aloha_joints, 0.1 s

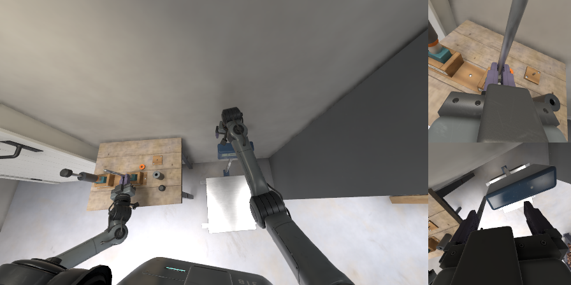R joints 28 -12 -22 62 2 -93 23, 552 -14 204, 0 0 -100, 0 -100 0, 94. L joints -34 49 -38 94 59 -19 60, 269 492 130, 77 44 -46, 51 -86 2, 11. Torso joints 619. Base. Camera 215 8 966, 36 5 -93, 15 -99 0
[-0.597, 0.855, -0.656, 1.633, 1.021, -0.336, 1.042, 0.12, 0.497, -0.216, -0.380, 1.079, 0.032, -1.617, 0.402, 1.00, 0.619, 0.000, 0.000, 0.000]

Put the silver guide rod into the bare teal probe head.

[-0.592, 0.857, -0.657, 1.624, 1.019, -0.339, 1.022, 0.00, 0.498, -0.217, -0.380, 1.077, 0.033, -1.616, 0.402, 1.00, 0.619, 0.000, 0.000, 0.000]
